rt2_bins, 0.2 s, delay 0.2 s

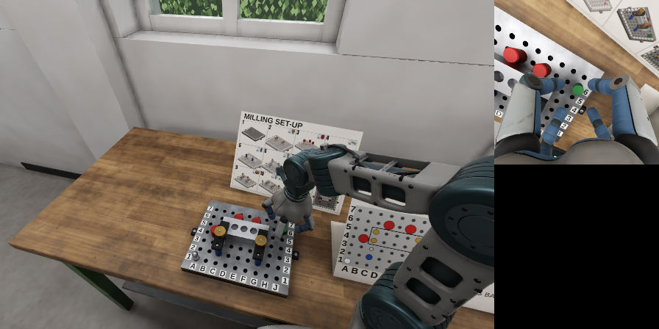R 422 166 950, 10 6 -99, -25 -97 -9, 65, tips 0 -41 157, 40 0 157, 0 42 158, -41 0 157. Base. Head 14 43. Camera 21 184 1549, 71 18 -68, 25 -97 0

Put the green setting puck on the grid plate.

0 112 128 154 128 128 128 143 128 128 128 128 128 128 128 128 128 128 128 128 128 128 128 128 128
